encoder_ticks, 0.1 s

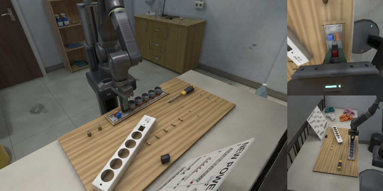R joints 2 31 110 0 39 78, 425 -79 63, 0 0 -100, -98 -17 0, 20. Torso joints 424. Base. Camera 1012 -306 556, -71 41 -58, 52 86 -3
2071,2403,3299,2047,2488,2935,20,424,0,0,2048

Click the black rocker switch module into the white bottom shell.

2071,2407,3301,2047,2483,2935,0,424,0,0,2048
